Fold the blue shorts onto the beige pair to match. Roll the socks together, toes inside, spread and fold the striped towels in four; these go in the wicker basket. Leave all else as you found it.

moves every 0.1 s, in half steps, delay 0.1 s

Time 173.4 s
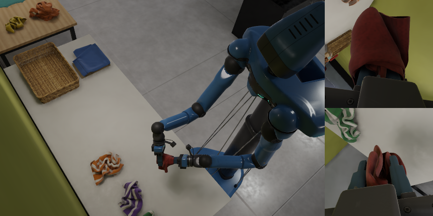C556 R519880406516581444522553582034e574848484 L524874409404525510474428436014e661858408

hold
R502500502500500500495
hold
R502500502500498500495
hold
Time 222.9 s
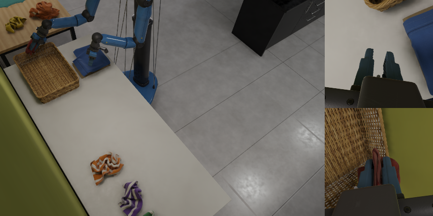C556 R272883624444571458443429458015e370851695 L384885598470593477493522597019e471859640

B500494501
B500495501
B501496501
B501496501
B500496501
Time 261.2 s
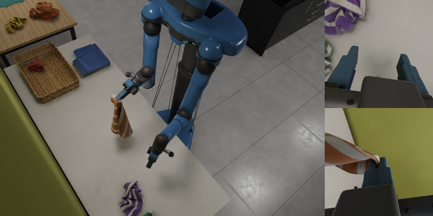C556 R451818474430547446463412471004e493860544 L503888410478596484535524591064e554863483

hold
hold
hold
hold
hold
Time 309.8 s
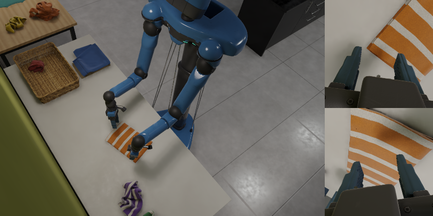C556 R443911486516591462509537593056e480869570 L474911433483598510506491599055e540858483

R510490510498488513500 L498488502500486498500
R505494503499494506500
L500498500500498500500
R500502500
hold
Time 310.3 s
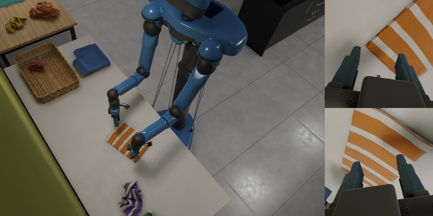C556 R444909488511592462499538592056e484870574 L474909433484598508497491600058e540858484

R502500502500498500500 L498500500
R508504500501494504500 L495504505500494498500
R516510497502488510503 L490508510501486496500
R526514495503480514500 L485516517501478494500
R534518495505474517500 L480520520501472494500
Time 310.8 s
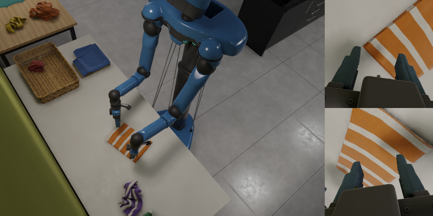C556 R447910487509593464490537592056e484870574 L472910435485599507489491599058e540858484

R536520495506474519500 L478522523501470494500
R536522495504474520500 L478520523500470492500
R536522495504472520500 L478520525500470492500
R536520495504472520500 L480522524500468492500
R535520493504472520500 L478522525501468494500
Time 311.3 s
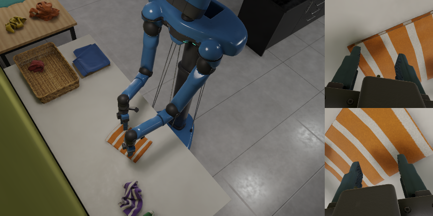C556 R457916486500595469460528587059e489871576 L466917441491600505461492592058e535857487

R536520495504472520500 L478520523501470494500
R535520493504472520500 L478522523500470492500
R535520493504472520500 L478522525500470492503
R535520493504474520500 L478520523501470494500
R535520493504474520500 L478520525501470494500
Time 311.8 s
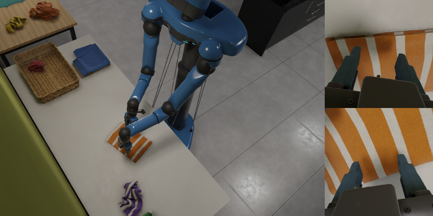C556 R467922484490595472434514574059e492871578 L460923447498600503435496576058e529854488

R535520493504472520500 L480522524500470492500
R533524493503474518500 L480524522500472492500
R524534495502482512500 L485534515501480496500
R512544498501490506500 L491544508502490498500
R506542499501496504500 L496542503
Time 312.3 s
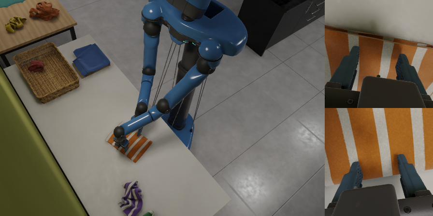C556 R475930482481594472418501558059e494871578 L455931453503600504419500558061e521848488

R502532500 L498532500
R500518500 L500518500
R500510502500500498503 L502510502
R500510502502500498494 L504510501500500500490
L502510502502500500490
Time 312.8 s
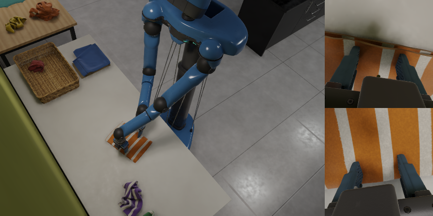C556 R475935482480594471418500557059e494871577 L455936453503600504418500557060e515841485

L504510501502500500490
L504510501
hold
hold
R498510502502500500491 L504510501502500498493
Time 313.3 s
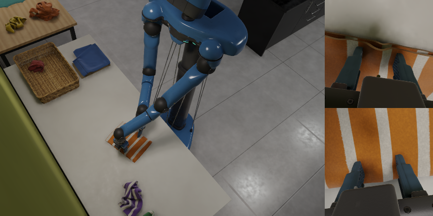C556 R475935482480594471418500557053e494871577 L455936453502600504418500557051e516843485

hold
hold
hold
R498510502502500498493 L504510501500500500492
hold
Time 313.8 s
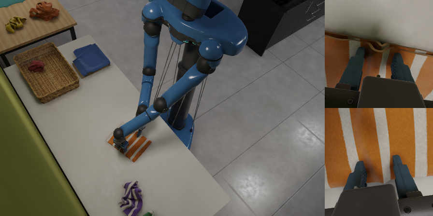C556 R475935482480594471418500557038e494871577 L455936453503600504418500557038e515842485

hold
hold
R498508502502500500490 L504510501502500500492
R498508502502500500490
L504510501
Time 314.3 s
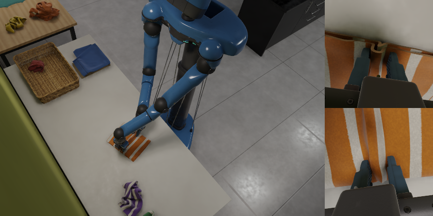C556 R475935482480594472418500557028e494871577 L455936453502600504418500557030e516843485

hold
R498510500500502500494 L504510501502502498491
hold
R498508502502500500494 L504510501502500500490
hold
R498510500 L506510501500500498507
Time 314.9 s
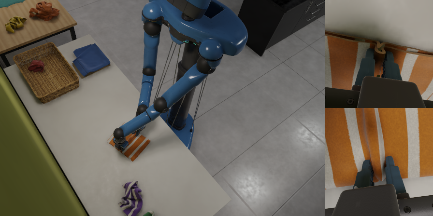C556 R475935482480594471418500557023e494871578 L454936453502600504418499557016e516842485

hold
hold
hold
hold
hold
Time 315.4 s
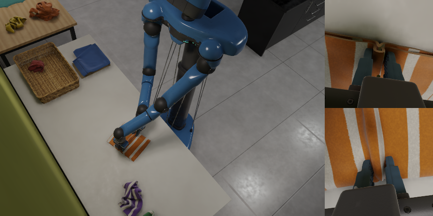C556 R475935482480594472418500557023e494871577 L454936453502600504418500557023e516843486

R498508500502500500490 L504510501502500500490
R498508500502500500490 L504510501502500500490
R498510500500500500490 L504510499502500498490
hold
L504510501502500498492
R498510502 L504510501500502500497
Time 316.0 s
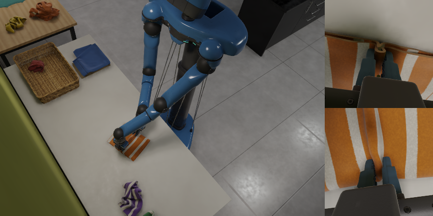C556 R475935482480594471418500557015e494871577 L454936453503600504418500557016e515842485

R498510502502500498493 L504510501500502500496
hold
L504510501502500498496
hold
hold
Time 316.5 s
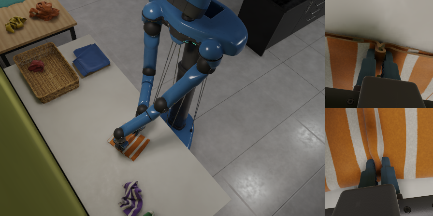C556 R475935482481594471418500557012e494871578 L454936453502600504418500557015e516842485

R498510502502502500505
R498510502502502500490 L504510501500500500493
R498510502502500500500 L504510501500500500493
L504510501502500498494
L504510501502500498494
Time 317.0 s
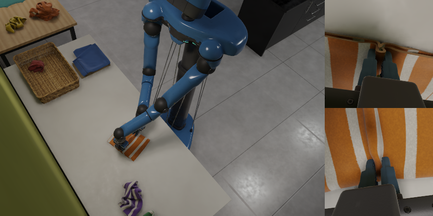C556 R475935482480594471418500557012e494871577 L454936453502600504418499557012e516843486

R498510502502500500495 L504510501502500498494
R498510502502500500495
R498510502502500500495
hold
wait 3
R494494503502494500500 L508496498500494500500
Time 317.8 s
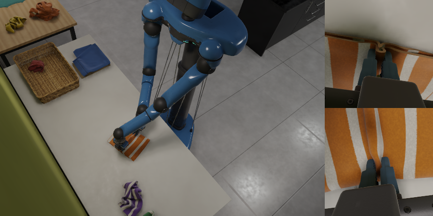C556 R475935482480594471418500557011e494871577 L454936453503600504418500557012e515842485

R491478506502486502500 L511480496502488502500
R487456507502480502500 L515458493503480504500
R485440509503474504500 L517438493503472504500
R485438509501470506500 L520436496503470504500
R485442507502472508500 L518442497503472506500
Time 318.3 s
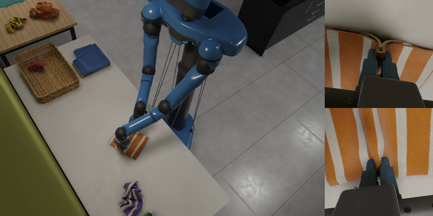C556 R472926483483594470410498544010e494872580 L457927452500600506410497544012e525851488

R482450503502472510500 L516450497504472509500
R478456500502472512500 L514456497504474511500
R480460500502474512500 L514458497504474511500
R480460500503474514500 L514460497504472511500
R480460500501474514500 L514460499504474511500
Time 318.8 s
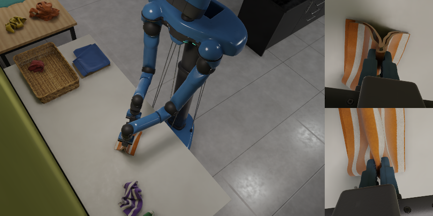C556 R467912484483593467402489518010e493872581 L461913451489599508403488519011e534858491

R480460500500474512500 L514460499504474511500
R480460500500474512500 L510460498505474513500
R477460498501474514500 L507460497503474514500
R476460494499474515500 L506460497501474514500
R474460491497474515500 L504462497498474513500
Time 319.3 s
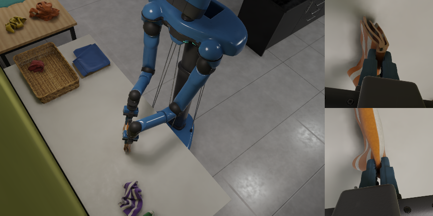C556 R461901484480591463403476493010e493871580 L464902450475597507403475493011e542862493

R471460489495474515500 L499462496497476515500
R469462488495474515500 L495462497497476515500
R467462486493476516500 L493460497495476515500
R466460482491476516500 L491462498493478516500
R466460482491476516500 L491462496493478516500
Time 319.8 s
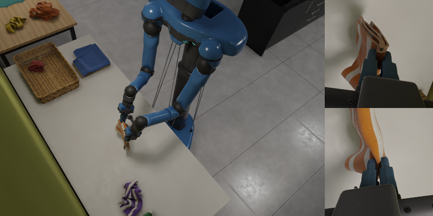C556 R453890481478586454412462471009e491871577 L464891449461592496412462471011e547865496

R466460482493476516500 L491462496493476516500
R466460482493476516500 L491460496493476516500
R466460480491476516500 L493460495493476516500
R466462482491476516500 L493462495493476516500
R466462482491476516500 L491462496493476516500
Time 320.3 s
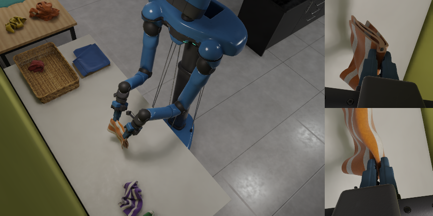C556 R444879476478578442428447456009e487870574 L461880448451585480427447456010e549867500

R466460482491476516500 L493460497493476516500
R468462484493476516500 L493460497493478516500
R475468487494480511500 L495468497494482513500
R482478491496486509500 L495478497496486509500
R491488496 L498488498497492505500
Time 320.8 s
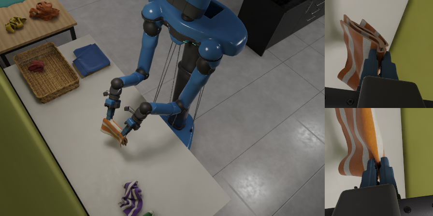C556 R435869471482571432446435446009e482869569 L460870447445575464446435446009e550868503

R498496498498498502500
hold
hold
hold
hold
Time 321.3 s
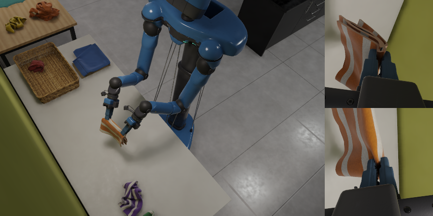C556 R434868470482570431450433445009e481868569 L459869447445574461449433445009e550868503

hold
hold
hold
hold
hold
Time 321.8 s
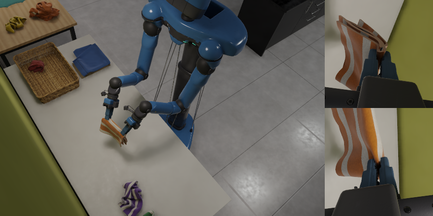C556 R434868470482570431450433445009e481868569 L459869447445574461449433445009e550868503

hold
hold
hold
hold
hold
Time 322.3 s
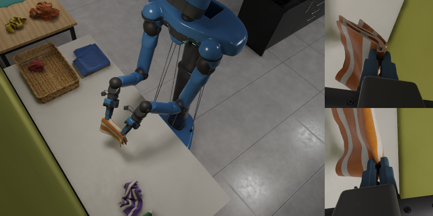C556 R434868470482570431450433445009e481868569 L459869447445574461449433445009e550868503

B500497499
B499492499
B499487499
B498482498
B498478496
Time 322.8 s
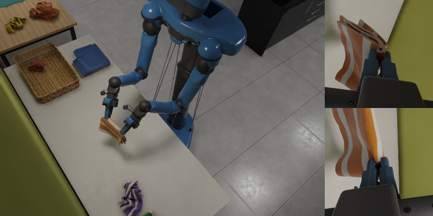C556 R432868473482570431450433445009e479868571 L457869449445574461449433445009e548868506

B497474496
B497470496
B497465495
B497461495
B496458494
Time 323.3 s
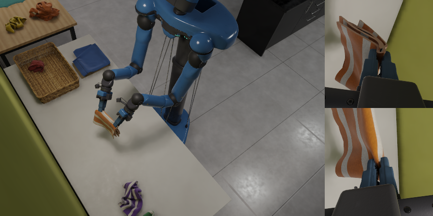C556 R420868486481570431449433446009e469868584 L445869462444574462448433446009e537868517

B495455493
B495452493
B495449493
B495447493
B495445493
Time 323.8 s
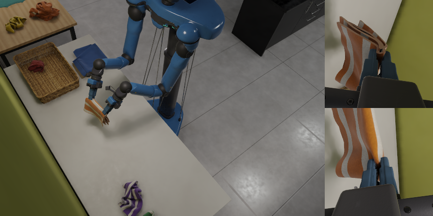C556 R400868509479570432447433448009e452868605 L425869484443574464447433447009e518868537

B494443492
B494441491
B494441491
B494440492
B494440492
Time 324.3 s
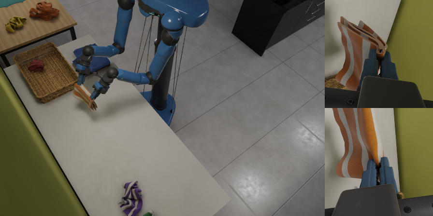C556 R377868538477570432446433449009e432868632 L401869512442574465445433449009e496868562

B494441492
B494441492
L502500500498502500495 B494442492
B495443492
L502498500500500502500 B495445492
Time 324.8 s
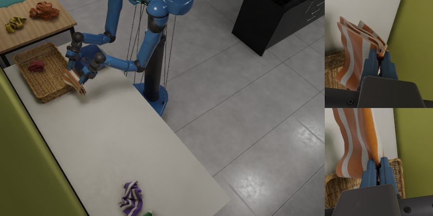C556 R354868569475570433444433451009e412868661 L377869542441574467444433451009e474868589

B495447492
L502500500500500500500 B495450493
B495453493
B495456494
L502498498 B496459494
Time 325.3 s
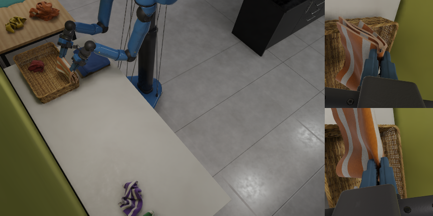C556 R335868596473570434443433453009e396868687 L357869569440574469443433453008e456868613

B497462495
B497466495
B497471496
B498475496
B498479497
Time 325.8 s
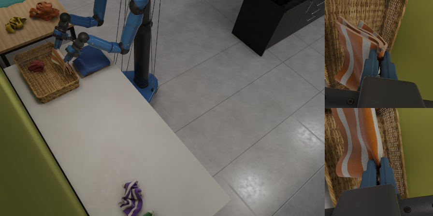C556 R322868616472570434442433454009e385868705 L344869588439574470442433454008e443868630

B498484498
B499489499
B500494499
hold
hold
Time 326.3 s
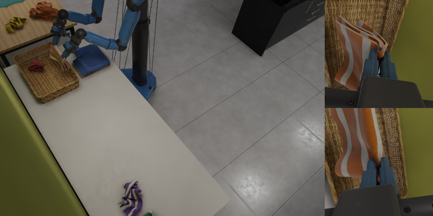C556 R317868624471570434442433454009e380868712 L339869596439574471441433454008e438868637

hold
hold
hold
hold
hold
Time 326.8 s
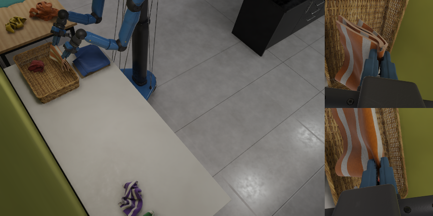C556 R318868623471570435442433454009e381868712 L339869595439574471441433454008e438868637

hold
hold
hold
hold
R488502492498500502500 L488502492498500502500
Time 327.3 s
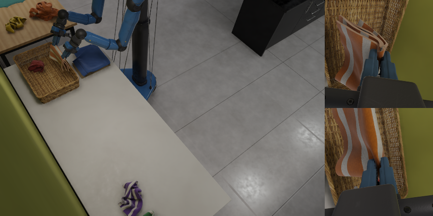C556 R318868623471570435442433454009e380868712 L339869595439574471441433454008e438868637

R476504482497500505500 L476504482497500505500
R462506471495500505500 L464506470495500505500
R452508464493502507500 L454508464493500507500
R450510461491502508500 L450510461492500510500
R450508461491500508500 L450510461492500510500
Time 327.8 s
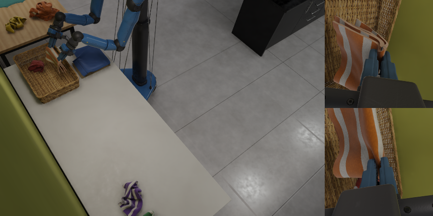C556 R310869617468567432445429456009e377867709 L331870589436570468444430456008e434866635

R450508463492500510500 L450506463492500510500
R450508463492500510500 L450506463492500510500
R450508461494500509500 L450508461492500510500
R450510461494502509500 L452510461492500510500
R454516464493502507500 L454516464493500507500
